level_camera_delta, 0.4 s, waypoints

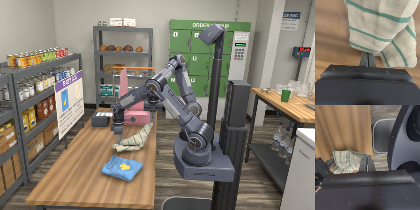R -10 529 1356, 0 100 0, 100 0 -1, 3. L -210 652 1301, 0 100 0, 10 0 -99, 2. Base. Camera 666, 1 30 95, 100 -4 0

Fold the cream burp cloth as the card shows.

R500500500500500500503 L500502495500501500498 B500500500
